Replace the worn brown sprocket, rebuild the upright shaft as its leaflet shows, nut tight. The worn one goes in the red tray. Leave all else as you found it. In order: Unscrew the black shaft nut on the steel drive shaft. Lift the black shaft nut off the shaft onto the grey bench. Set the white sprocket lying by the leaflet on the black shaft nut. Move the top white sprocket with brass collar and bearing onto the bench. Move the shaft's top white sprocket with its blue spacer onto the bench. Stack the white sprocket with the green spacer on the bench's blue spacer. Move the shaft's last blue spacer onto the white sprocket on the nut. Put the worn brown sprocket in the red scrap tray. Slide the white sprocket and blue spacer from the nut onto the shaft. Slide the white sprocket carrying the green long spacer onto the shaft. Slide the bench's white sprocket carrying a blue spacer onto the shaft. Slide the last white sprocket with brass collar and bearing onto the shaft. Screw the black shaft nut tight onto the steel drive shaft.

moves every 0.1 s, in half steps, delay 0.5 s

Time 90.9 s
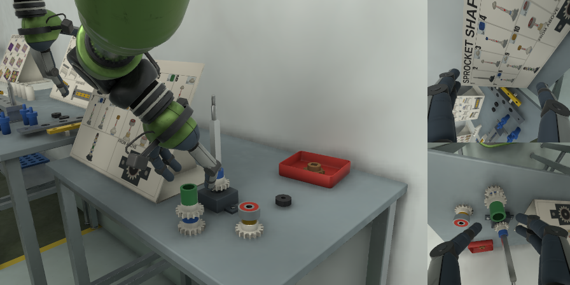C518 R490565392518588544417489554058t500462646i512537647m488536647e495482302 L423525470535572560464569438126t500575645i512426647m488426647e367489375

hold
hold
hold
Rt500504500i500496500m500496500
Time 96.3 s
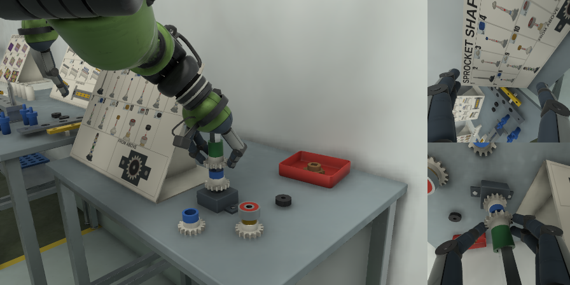C518 R502567415514588546415488551039t500472645i512530647m488525646e477489316 L423525470535572560464569438126t500575645i512426647m488426647e367489375

R500498500t500499500i500499500
Rt500498500i500502500m500502500
Rt500497500i500503500m500503500
Rt500496500i500504500m500505500
Rt500493500i500507500m500509500
Ri500504500m500508501
Rt500495500
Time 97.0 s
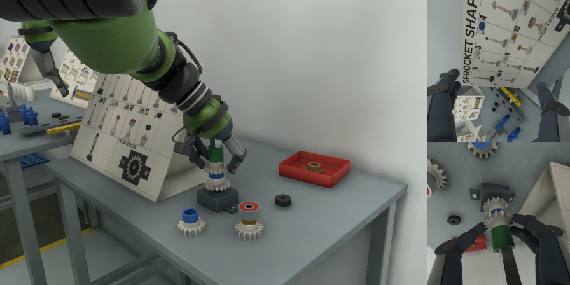C518 R502568415514588546415488551041t500470645i512531647m488526646e477489317 L423525470535572560464569438126t500575645i512426647m488426647e367489375

Rt500499500i500499500m500502501
R499490498
R496478495
R488462481
R476452463498498501500
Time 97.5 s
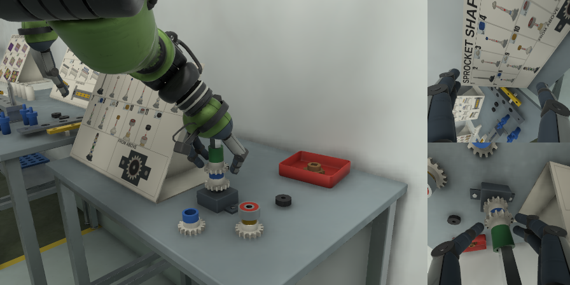C518 R502568415514588546415488551053t500464645i512537647m488533646e477489317 L423525470535572560464569438126t500575645i512426647m488426647e367489375

R466454450496492501500
R461464443490486503500
R467484448485478505500
R475502460481472506500
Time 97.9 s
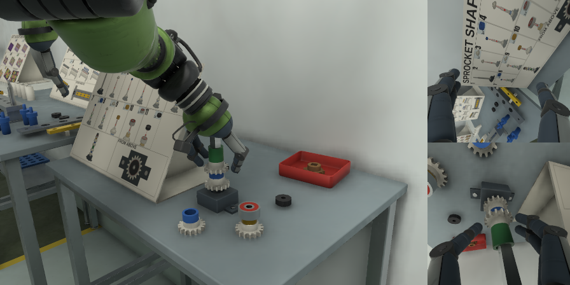C518 R502567415514588546415488551056t500463645i512536647m488535647e477489316 L423525471535572560464569438126t500575645i512426647m488426647e367489375

R482518470478466505500
R487524477478464503500
R489530478477464501500
R490530480475464501500
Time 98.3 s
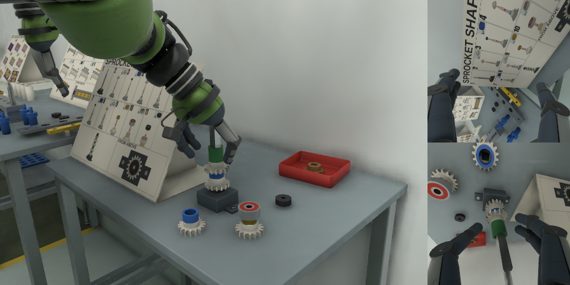C518 R498560408512589544413488548055t500463645i512536647m488535647e480486308 L423525470535572560464569438126t500575645i512426647m488426647e367489375

R490532480475464500500
R490530480477464499500
R490530480478464496500
R490530480477462495500
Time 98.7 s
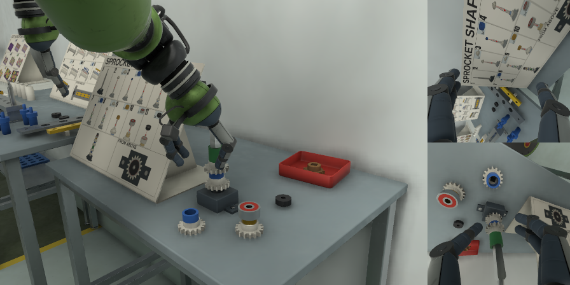C518 R494562402503594535406491534055t500463645i512536647m488535647e480485305 L423525470535572560464569438126t500575645i512426647m488426647e367489375

R488532483477462495500
R488532481477462493500
R488530483479466492500
R491526484483470493500
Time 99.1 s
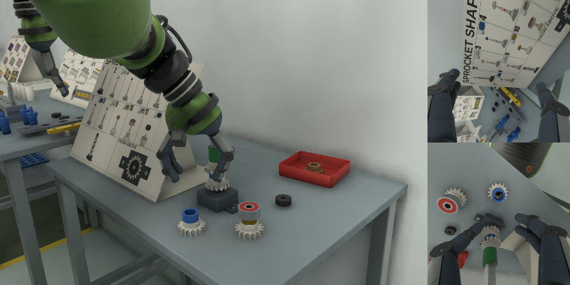C518 R492567398497597522401494515055t500463645i512536647m488535647e479485306 L423525470535572560464569438126t500575645i512426647m488426647e367489375

R493518490488478495500
hold
hold
R499500498
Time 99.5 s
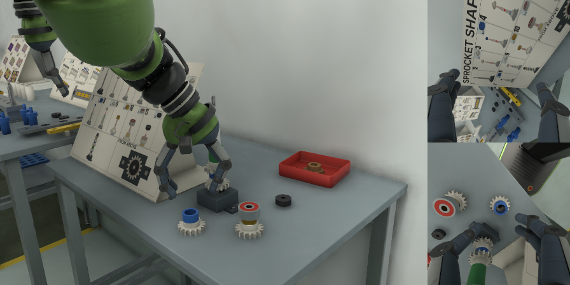C518 R491572395497600509400498494055t500463645i512536647m488535647e481486308 L423525470535572560464569438126t500575645i512426647m488426647e367489375

hold
hold
R499506498500496500500t500505500i500495500m500495500
R501516496500492500500
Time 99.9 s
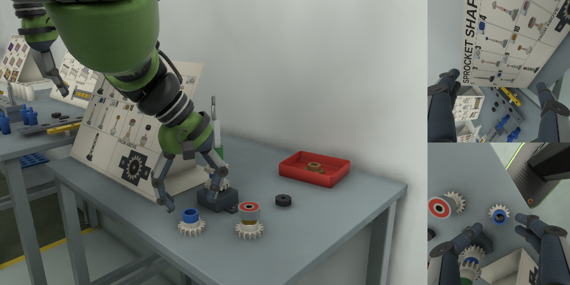C518 R489576393500600501402500481055t500463645i512536647m488535647e482487310 L423525470535572560464569438126t500575645i512426647m488426647e367489375

R501532496500492500500i500495500m500495500
R501544496500494500500t500505500i500495500m500495500
R499544498t500501500i500499500m500499500
R499536498t500508499i500493499m500494499
R500522500t500502500i500497500m500498500
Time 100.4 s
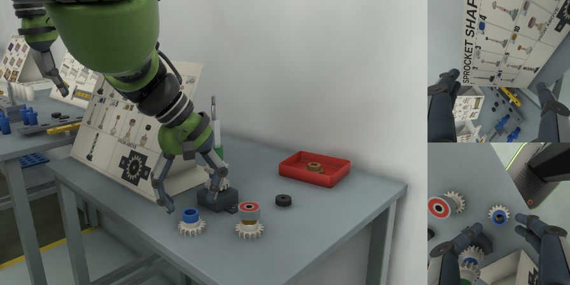C518 R489576393500600500402500480054t500464645i512535647m488535647e482487310 L423525470535572560464569438126t500575645i512426647m488426647e367489375

Rt500506499i500494499m500494499
Rt500499501i500500501m500500501
Ri500501500m500501500
hold
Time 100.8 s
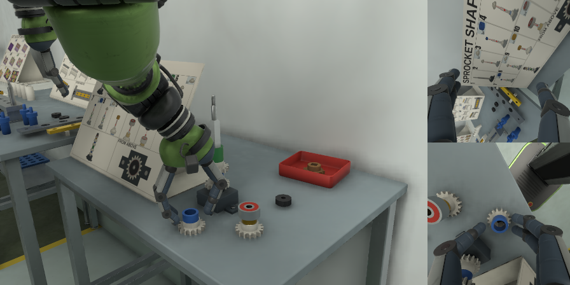C518 R490582392500600500403500476043t500469645i512530647m488529647e482487311 L423525470535572560464569438126t500575645i512426647m488426647e367489375

Rt500499500m500501500
Rt500509500i500490500m500490500
R498500501t500504499i500497499m500497499
Rt500514496i500490497m500490497
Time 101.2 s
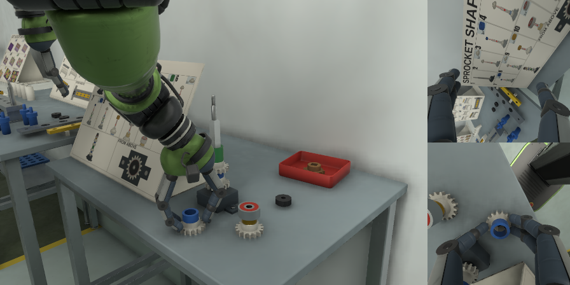C518 R490585392500600500403500476036t500473645i512526647m488526647e482488313 L423525470535572560464569438126t500575645i512426647m488426647e367489375

Rt500523490i500483493m500482493
Rt500530486i500477491m500476491
Rt500529486
R500492500
R500482500
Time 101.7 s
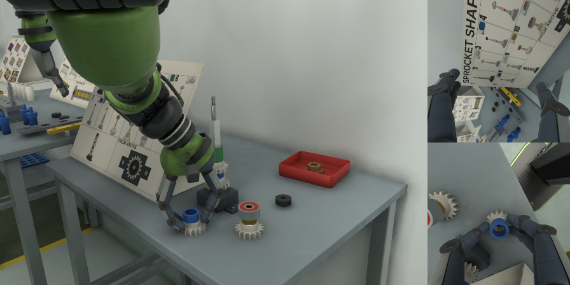C518 R490585392500600500403500476028t500477645i512522646m488523646e482488313 L423525470535572560464569438126t500575645i512426647m488426647e367489375

R501458502
R501430504
R505400511
R509380516
R513366521
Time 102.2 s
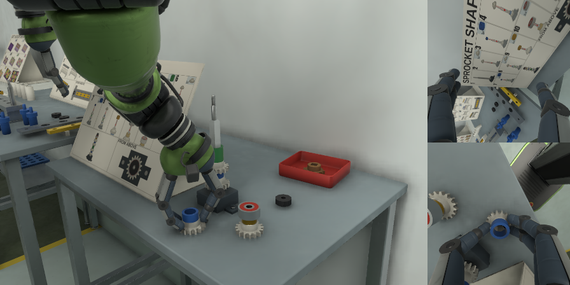C518 R490584392500600500403500476028t500478644i512523646m488523646e482488313 L423525470535572560464569438126t500575645i512426647m488426647e367489375

R513362523
R514360525
R515358527
R516360533
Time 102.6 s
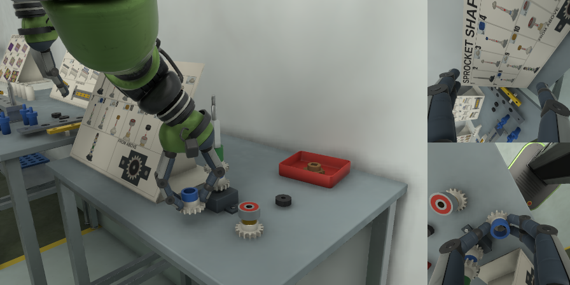C518 R490573393500600500403500476028t500478644i512523646m488524647e482487309 L423525470535572560464569438126t500575645i512426647m488426647e367489375

R523364539499498498500
R531384551
R540418567
R539454570
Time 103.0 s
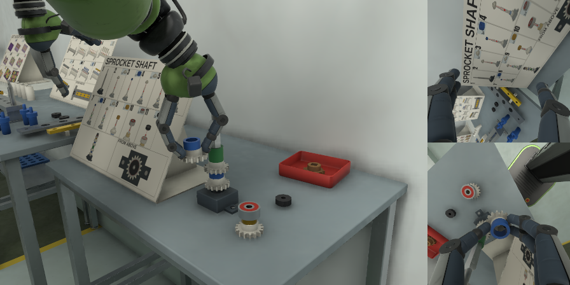C518 R492550397500600500403500476028t500478644i512523646m488524647e480486307 L423525470535572560464570438126t500575645i512426647m488426647e367489375

R533484559
R523500539
R512504519500500500500
R504502507
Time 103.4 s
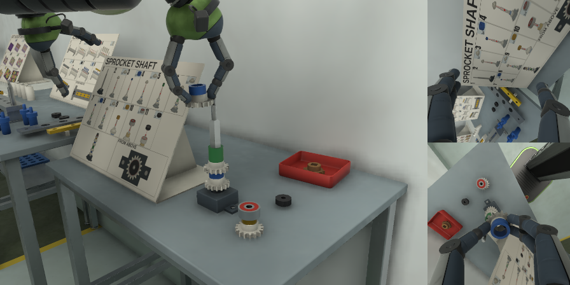C518 R496530404500600501403500475028t500478644i512523646m488524647e478488313 L423525470535572560464570438126t500575645i512426647m488426647e367489375

hold
hold
hold
R499510498501498502500
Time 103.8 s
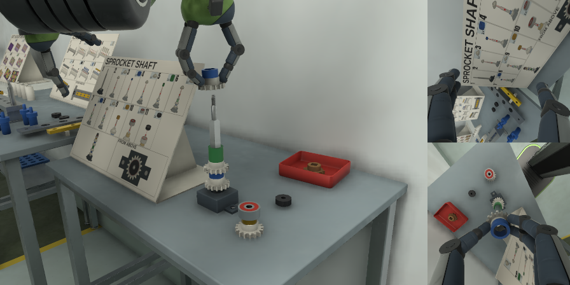C518 R501526414500600500403500475028t500478644i512523646m488524647e476492325 L423525471535572560464569438126t500575645i512426647m488426647e367489375

R501524497502496506500
R501544497
R501560497
R499566498
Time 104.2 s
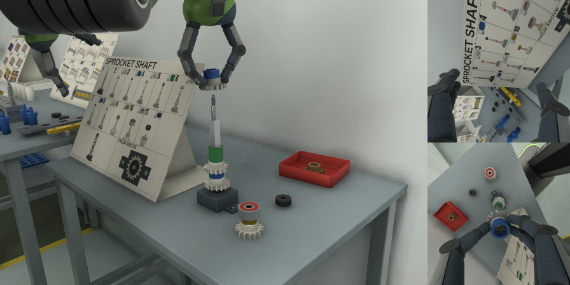C518 R502527414500600500403500475028t500478644i512523646m488524647e476492326 L423525470535572560464569438126t500575645i512426647m488426647e367489375

R499564496
R499560498
R499558498
R499564498
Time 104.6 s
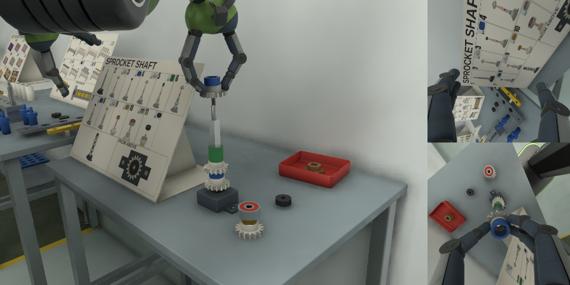C518 R502531414498600500404498473028t500478644i512523646m488524647e475492325 L423525471535572560464569438126t500575645i512426647m488426647e367489375

R499570498
R499562498
R499546498
R499526498
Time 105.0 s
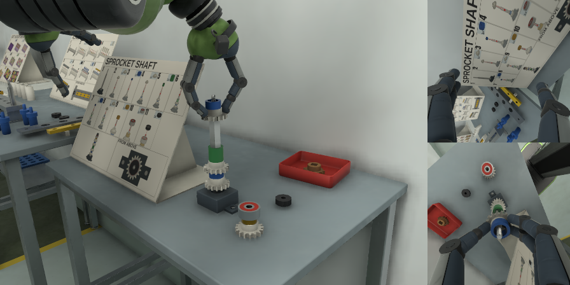C518 R502542414498600500404498473028t500478644i512523646m488524647e475491324 L423525471535572560464569438126t500575645i512426647m488426647e367489375

hold
R499504498
hold
hold
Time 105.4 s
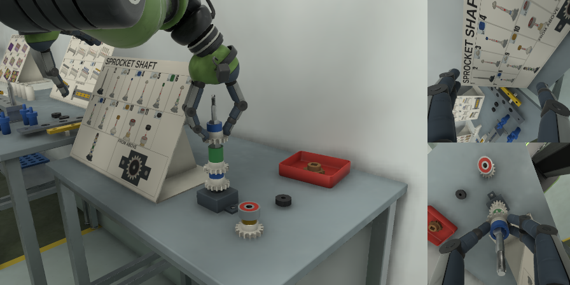C518 R502552414498600500404498473028t500478644i512523646m488524647e475491324 L423525471535572560464569438126t500575645i512426647m488426647e367489375

Rt500525488i500478492m500478492
R500500500t500514495i500488496m500488496
Rt500499500i500500499m500499499
Rt500494501i500504500m500503500
Rt500492501i500505500m500504500
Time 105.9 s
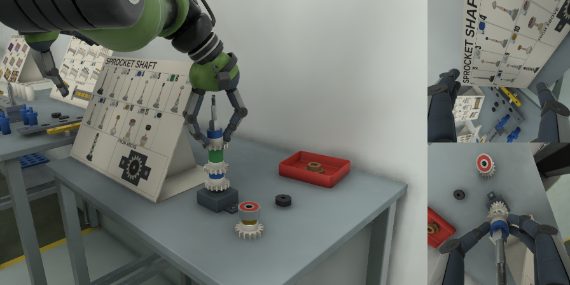C518 R502554414498600501404498473028t500478644i512523646m488524647e475491324 L423525470535572560464569438126t500575645i512426647m488426647e367489375

Rt500492502i500505501
Rt500494501i500502500
Rt500499500m500501500
R499492498t500497500i500504500m500504500
R499482498m500504500
R501468496
R501454491
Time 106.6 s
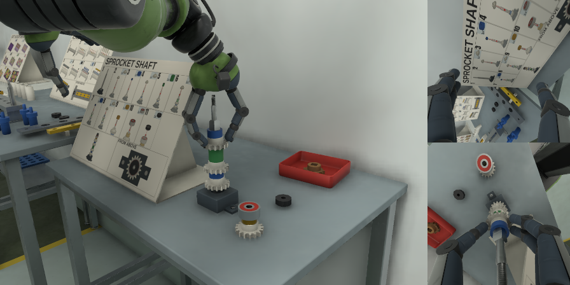C518 R502554414498600501404498473038t500472645i512527646m488526646e475491324 L423525471535572560464569438126t500575645i512426647m488426647e367489375

R505444477
R511440455
R518454436
R522480428
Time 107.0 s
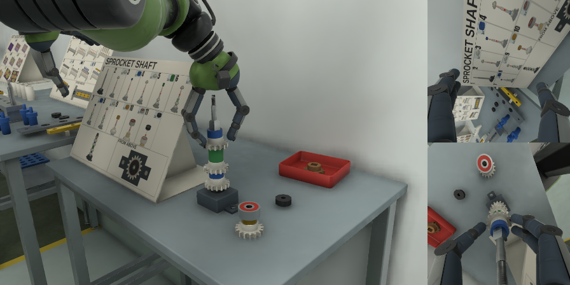C518 R502553414498600501404498473044t500469646i512530646m488529646e475491324 L423525471535572560464569438126t500575645i512426647m488426647e367489375

R524518430
R528558437499502498500
R530590442
R533608446499502496500
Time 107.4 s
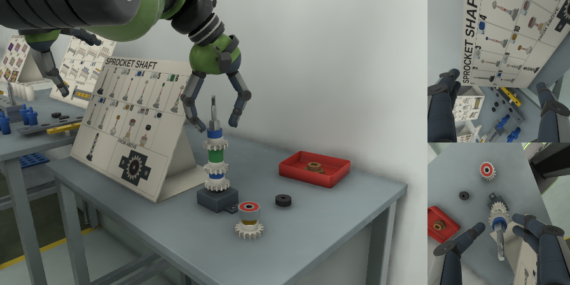C518 R503546411498600501404498473046t500468646i512531646m488531646e474490320 L423525471535572560464569438126t500575645i512426647m488426647e367489375

R532610448
R529604451499502496500
R522586457
R518564469
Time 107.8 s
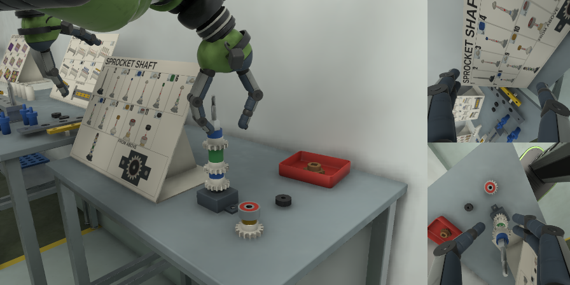C518 R507546400498600501404498473046t500468646i512531646m488531646e469487312 L423524470535572560464570438126t500575645i512426647m488426647e367489375

R510540480
hold
hold
hold
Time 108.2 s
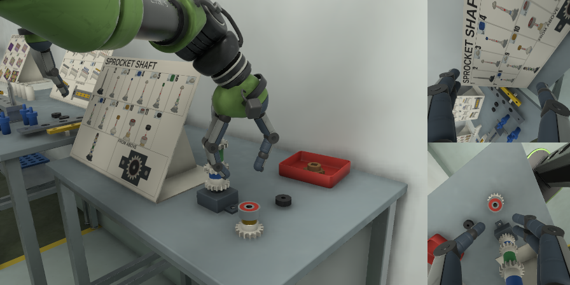C518 R512563392499600500403499474046t500468646i512531646m488531646e463486310 L423525470535572560464569438126t500575645i512426647m488426647e367489375

hold
hold
hold
R500500500
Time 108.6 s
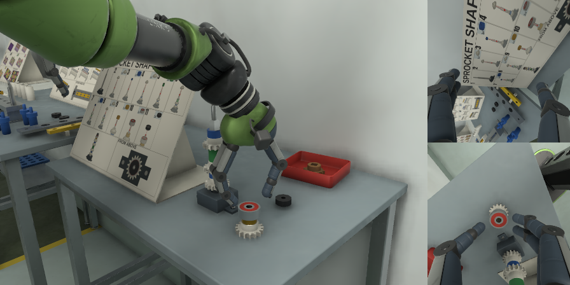C518 R515572388500600500403500475046t500468646i512531646m488531646e461486312 L423525470535572560464569438126t500575645i512426647m488426647e367489375

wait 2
R502510499
R500524500
R500546500
R500562500
R500562500
R500548500
R499530498
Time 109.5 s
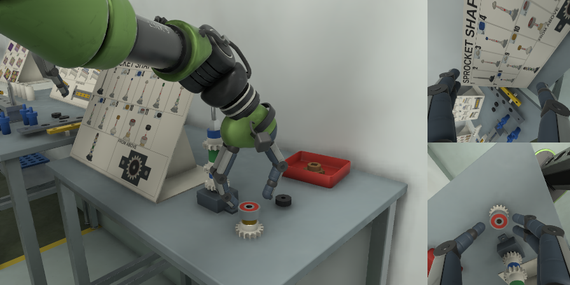C518 R515572388500600500403500475046t500468646i512531646m488531646e461486312 L423525470535572560464569438126t500575645i512426647m488426647e367489375

hold
hold
hold
hold
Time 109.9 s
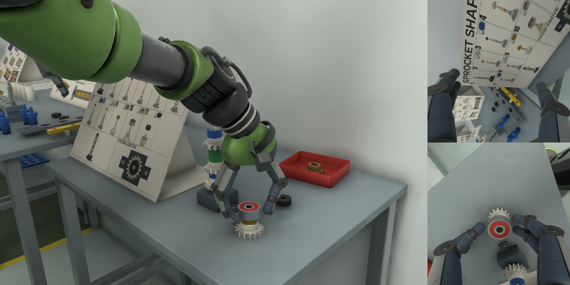C518 R515581388500600500403500475046t500468646i512531646m488531646e462487315 L423525470535572560464569438126t500575645i512426647m488426647e367489375

Rt500509500i500492500m500492500
R498498501t500513500i500488500m500488500
Rt500513500m500488500
Rt500502499i500496500m500496500
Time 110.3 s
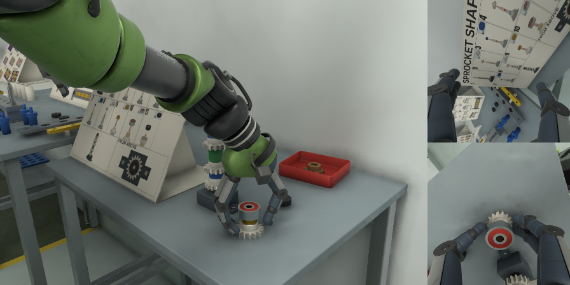C518 R515585388500600500403500475046t500468646i512531646m488531646e463488316 L423525470535572560464569438126t500575645i512426647m488426647e367489375

Rt500510496i500493498m500492498
Rt500521490i500485494m500484494
R500500500t500529485i500479491m500478490
hold
Rt500528486i500478491
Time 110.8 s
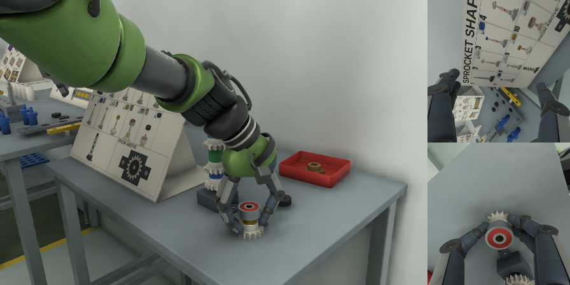C518 R515585388500600500403500475028t500478646i512523647m488524647e463488316 L423525470535572560464569438126t500575645i512426647m488426647e367489375

R500498500
R500488500
R498472501
R497440505
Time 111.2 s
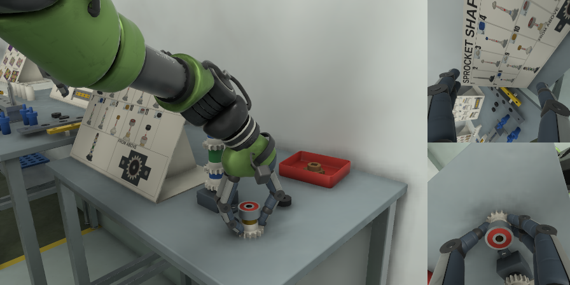C518 R515585388500600500403500475028t500478645i512523647m488523647e463488316 L423525470535572560464569438126t500575645i512426647m488426647e367489375

R494410508
R489382518
R486368523
R484360528
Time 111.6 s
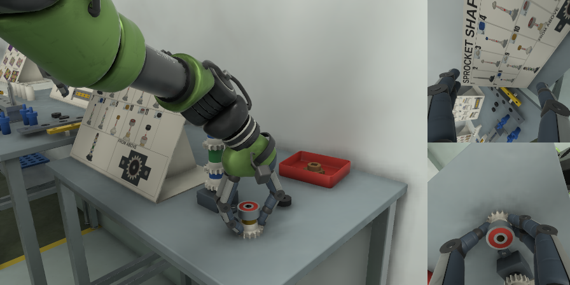C518 R515584388500600500403500475028t500479644i512523647m488524647e463488316 L423525470535572560464569438126t500575645i512426647m488426647e367489375

R482356531
R481356533
R482356535
R476362545
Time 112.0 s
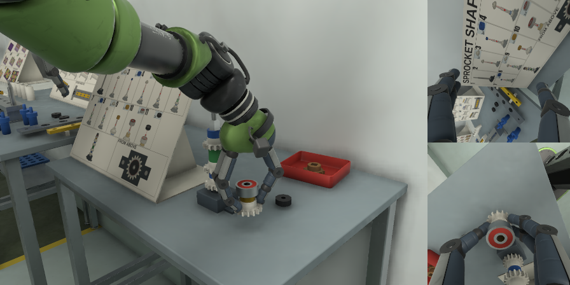C518 R514572389500600500403500475028t500479644i512523647m488524647e462486312 L423525470535572560464569438126t500575645i512426647m488426647e367489375

R470374558
R461406575500498500500
R455442585
R461476577
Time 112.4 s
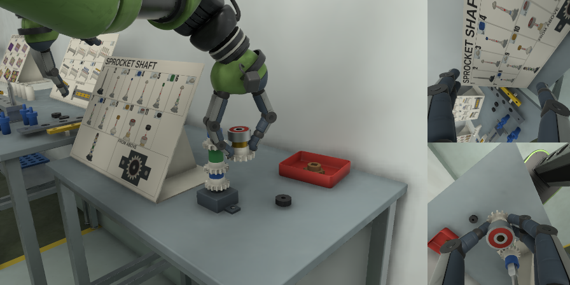C518 R512549394500600500403500475028t500479644i512523647m488524647e465486309 L423525470535572560464570438126t500575645i512426647m488426647e367489375

R470496558
R483504533
hold
R497500503
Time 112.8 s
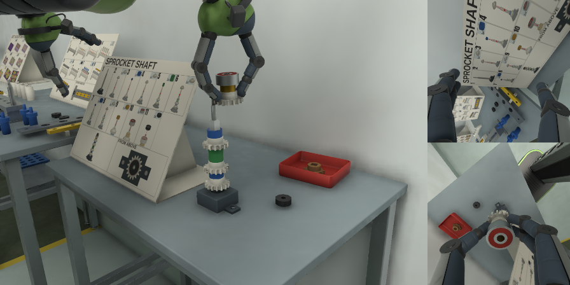C518 R507529403501600500403501475028t500479644i512523647m488524647e471489316 L423524470535572560464570438126t500575645i512426647m488426647e367489375

hold
hold
hold
R500510500499500504500
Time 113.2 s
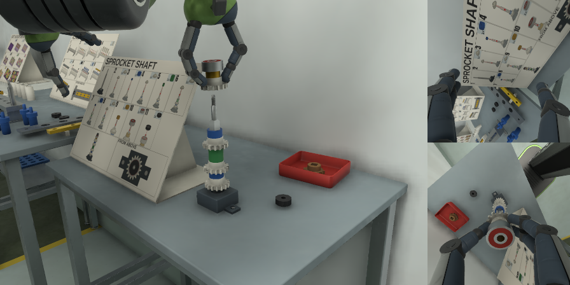C518 R502526413501600500403501474028t500479644i512523647m488524647e476492325 L423525471535572560464569438126t500575645i512426647m488426647e367489375

R502524499498500507500
R502544499
R502560499
R499574498
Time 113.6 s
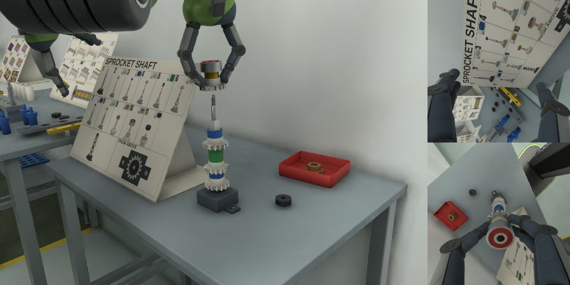C518 R502527414500600500403500474028t500479644i512523647m488524647e476492326 L423525470535572560464569438126t500575645i512426647m488426647e367489375

R499580498
R499570496
R499550498
R499528498
